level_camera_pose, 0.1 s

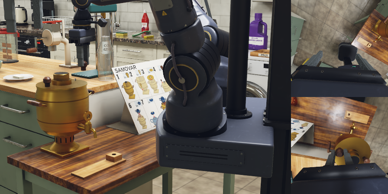R -225 242 1560, 0 100 0, -38 0 -92, 27. L -289 75 1058, 0 100 0, 27 0 96, 110. Base. Camera 1289, 0 23 97, 100 0 0
R444561640500600500462500408027 L428519515500600500527500596110 B500500500

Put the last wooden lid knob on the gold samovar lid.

R436561645499600500477500403000 L428519514
